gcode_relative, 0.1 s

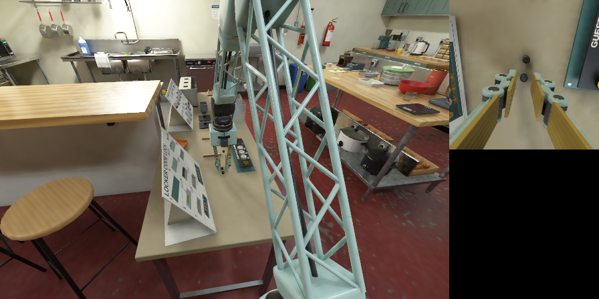R 676 -196 44, 0 0 -100, -38 -92 0, 26. Base. Head -31 36. Camera 56 165 679, 69 -41 -59, -51 -86 0

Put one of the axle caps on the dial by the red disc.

G4 P0
